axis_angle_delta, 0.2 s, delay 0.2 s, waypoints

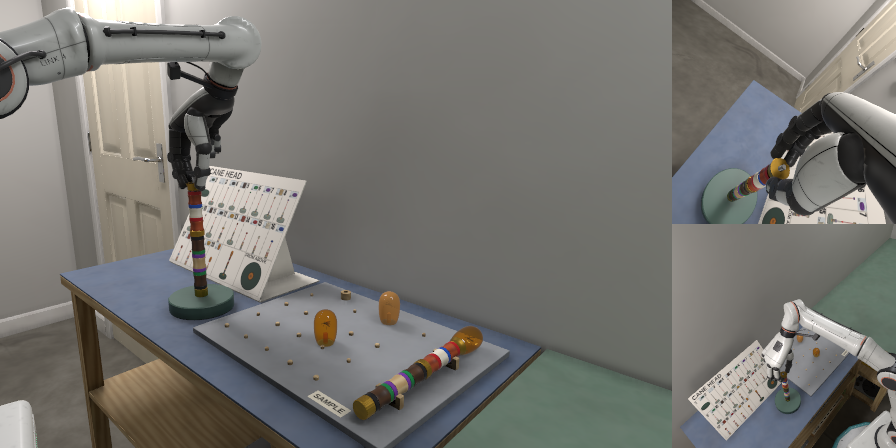R 519 283 286, -2 -2 -100, -20 98 -1, 25, tips 21 43 177, 34 89 178, 9 89 178, -14 57 93, -30 56 84. Base. Camera 220 -689 429, 54 80 -24, 83 -56 0

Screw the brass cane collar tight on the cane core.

position: -0.1 0.0 0.0; rotation: 0.00 -0.03 -1.00 34.2; gripper: 1.0; thumb: 0.1 1.3 -0.3; index: -0.1 -0.6 -0.2; middle: 0.0 -0.8 -0.2; ring: 0.0 0.0 -0.6; little: 0.1 0.2 -0.6
base: 0.1 -0.1 0.0
